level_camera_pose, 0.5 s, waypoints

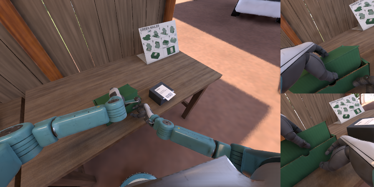R -41 548 338, -86 47 20, 23 0 97, 17, tips 15 24 124, 15 69 125, 6 43 74. L -106 480 375, 14 91 39, 57 24 -79, 70, tips 16 -9 125, 21 -91 125, 5 -98 125. Base. Head -15 49. Camera 1374, 0 76 65, 100 0 0
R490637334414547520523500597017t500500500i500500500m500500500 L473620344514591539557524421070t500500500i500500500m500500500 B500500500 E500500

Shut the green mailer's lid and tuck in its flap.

Ri501501501 L474621343515591538557523421079t500504500i500494500m500497500 E501500
